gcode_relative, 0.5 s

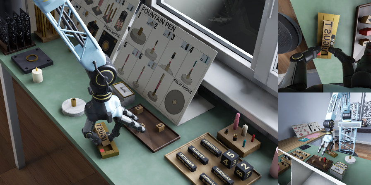R 691 -22 44, 4 -1 -100, 98 -22 4, 22, tips 0 -24 177, 30 125 156, 0 21 178, -30 125 156. Camera 65 -954 1113, 50 61 -62, 79 -61 4

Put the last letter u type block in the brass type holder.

G91 G1 X1.2 Y2.7 Z0.7 A0.0 B0.0 C0.0 S7.2
M100 (thumb) 0.0 4.6 -2.3
M100 (middle) 0.0 -5.2 -2.3
